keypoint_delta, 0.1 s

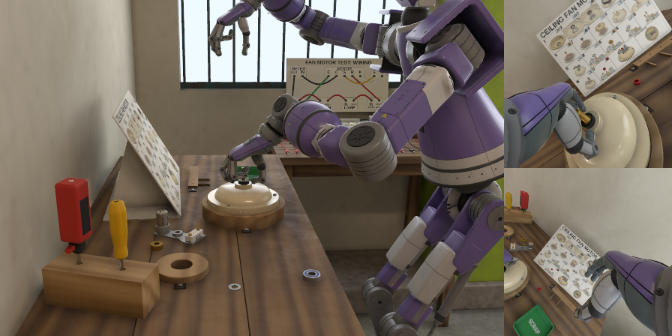R -58 116 1542, 0 100 0, -94 0 -33, 62, tips 15 8 125, 24 86 126, 6 85 125, -10 40 66. L -19 428 1259, -4 100 -1, 100 4 7, 25, tips 16 -19 106, 17 -74 107, 6 -44 75, -10 -40 67. Base. Camera 509, 0 29 96, 100 -1 0

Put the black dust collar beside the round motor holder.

R500500500504500502496500499t500500500i500500499m500500500r500500499 L500500500496500500505500500t501498500i500502500m500500500r500500499 B500500500
